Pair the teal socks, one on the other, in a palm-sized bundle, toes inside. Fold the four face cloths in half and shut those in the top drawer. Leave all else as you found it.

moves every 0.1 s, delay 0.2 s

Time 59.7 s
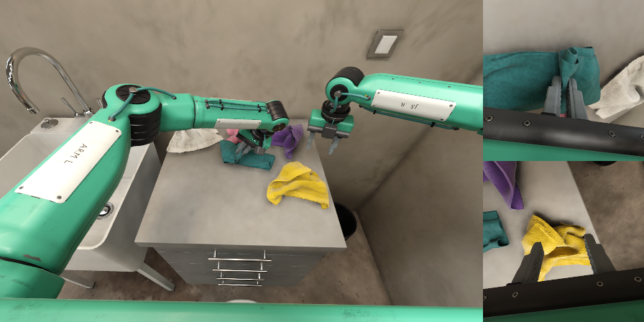C549 R562617365500600500595500469057e631550304 L497640382452586514417450524008e445562333

L503498498500500500509
L503498497
L504497497
L507494496
L510490495501500500504
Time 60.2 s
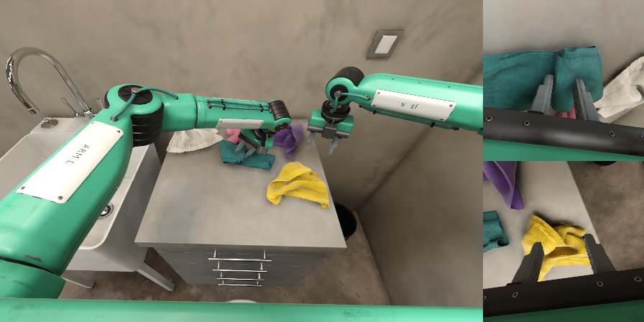C549 R562617365499600500595500469057e631550304 L498640382452587513417450524028e446562333

L511488494
L510487494e510494499
L505484494499498495500e498491501
Re499498501 L500480494499496490500
L496479495499495488500
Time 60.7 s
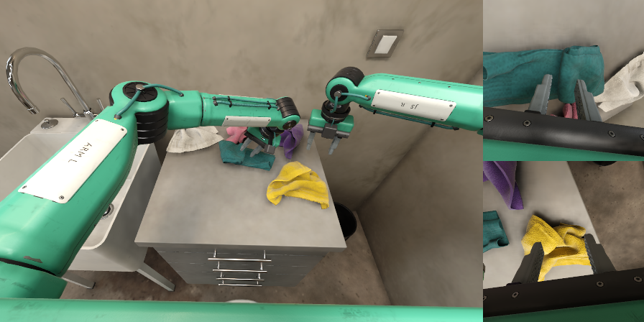C549 R562617365499600500595500469057e631550304 L504635380452587514417450524032e449560333

L496480496499495489500
L498488497499497493500
L499495498
hold
L499499499
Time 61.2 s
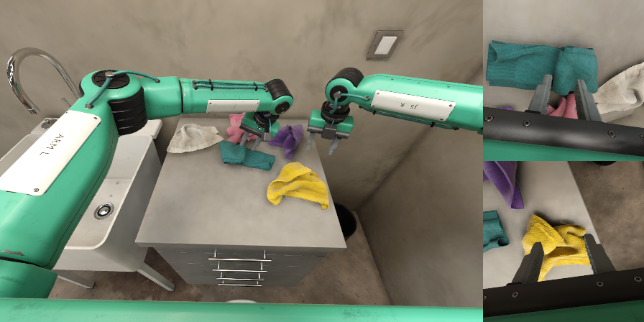C549 R562618365500600500595500469057e631550305 L504626378467594510408466518032e439555334

hold
hold
L498499499
L498499499
L498499499
